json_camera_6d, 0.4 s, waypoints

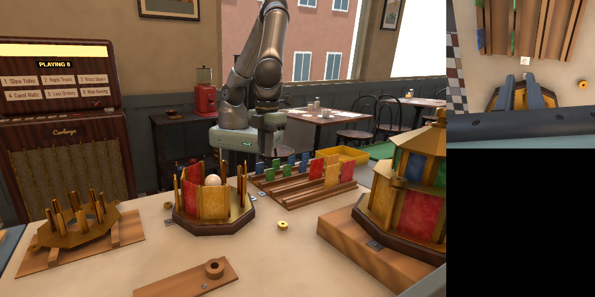R 125 8 699, 1 95 31, 58 25 -77, 16. Base. Camera 362, -2 -95 -32
{"arm": {"position": [0.125, 0.008, 0.699], "rotation": [0.812, -0.194, 0.551, 0.584, 0.247, -0.773], "gripper": 0.016}, "base": [0.000, 0.000, 0.000]}

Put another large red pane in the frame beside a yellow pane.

{"arm": {"position": [0.284, 0.009, 0.736], "rotation": [0.895, -0.155, 0.417, 0.445, 0.276, -0.852], "gripper": 0.016}, "base": [0.000, 0.000, 0.000]}
